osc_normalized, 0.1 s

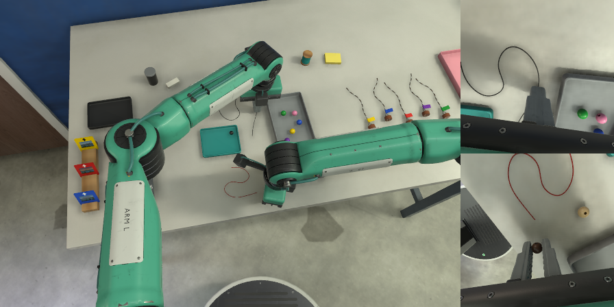R 456 16 32, 1 1 -100, 98 -20 1, 15. L 722 40 20, 0 0 -100, 9 -100 0, 0. Camera 204 126 863, 40 -1 -92, -1 -100 0

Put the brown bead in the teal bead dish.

[0.022, 0.026, 0.083, 0.079, 0.013, -0.159, 0.83, 0.001, 0.002, 0.069, -0.028, 0.013, -0.013, 0.99]
